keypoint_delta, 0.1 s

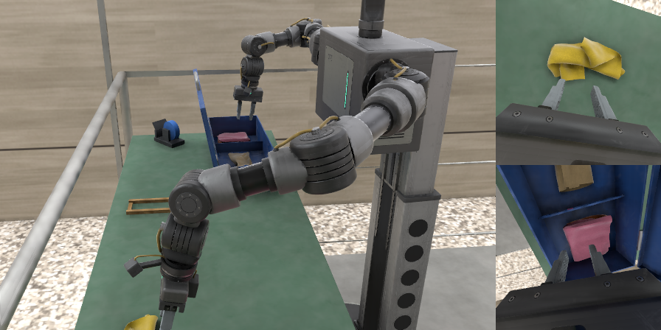R -13 651 1912, -14 99 4, -98 -14 -14, 40. L -163 689 769, -24 97 -2, -11 0 99, 50. Base. Camera 786, 0 41 91, 100 0 0

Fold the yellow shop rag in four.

R500500500 L497504501503501494504500503 B500500500
